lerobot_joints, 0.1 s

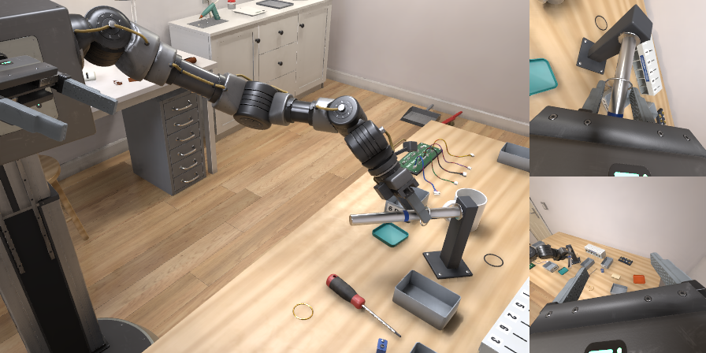R joints 132 13 -98 131 -61 -40 -13, 503 37 559, 78 53 -32, 61 -77 20, 110. L joints 36 48 -7 60 -45 -37 105, 666 660 168, 66 22 -72, 71 -50 50, 44. Torso joints 833. Camera 1022 -132 799, -62 56 -55, 67 74 0
{"right_j1.pos": 132.3, "right_j2.pos": 13.1, "right_j3.pos": -97.8, "right_j4.pos": 131.4, "right_j5.pos": -61.1, "right_j6.pos": -39.5, "right_j7.pos": -13.0, "right_grip.pos": 100, "left_j1.pos": 35.9, "left_j2.pos": 48.4, "left_j3.pos": -7.1, "left_j4.pos": 59.6, "left_j5.pos": -44.6, "left_j6.pos": -37.0, "left_j7.pos": 104.6, "left_grip.pos": 40, "t1.pos": 832.7}

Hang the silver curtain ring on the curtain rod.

{"right_j1.pos": 132.2, "right_j2.pos": 13.2, "right_j3.pos": -97.8, "right_j4.pos": 131.4, "right_j5.pos": -61.0, "right_j6.pos": -39.5, "right_j7.pos": -13.1, "right_grip.pos": 100, "left_j1.pos": 36.1, "left_j2.pos": 48.3, "left_j3.pos": -7.3, "left_j4.pos": 59.2, "left_j5.pos": -44.3, "left_j6.pos": -36.9, "left_j7.pos": 104.3, "left_grip.pos": 31, "t1.pos": 832.7}
